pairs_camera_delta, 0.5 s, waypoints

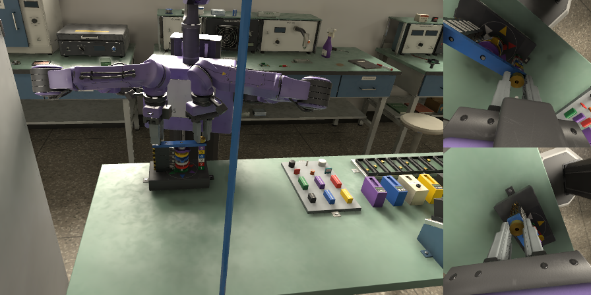R -206 -30 1082, -6 86 51, 17 -49 85, 24. L -64 -35 1103, -5 86 51, 85 -24 48, 25. Base. Camera 698, 5 -86 -51

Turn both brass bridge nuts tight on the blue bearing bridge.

R: position x=-1 y=-1 z=+0 rotation rx=+0.0 ry=-0.7 rz=-0.4 grip=+10 | L: position x=-1 y=+0 z=+1 rotation rx=-0.1 ry=+0.5 rz=+0.3 grip=-25 | base forward=+0 left=+0 turn_left=+0.0
